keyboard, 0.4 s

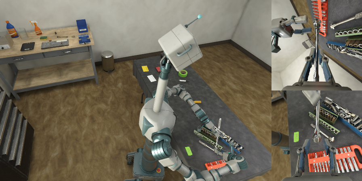R 681 1263 589, -15 70 69, 99 14 7, 44. L 679 1210 704, 62 54 -56, 5 69 72, 11. Base. Camera 1427, 1 71 71, 100 -1 0

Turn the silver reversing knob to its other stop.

R> a11 f11 w1 i3 j8 L> a11 f7 w7 k1 e11 l8 x11
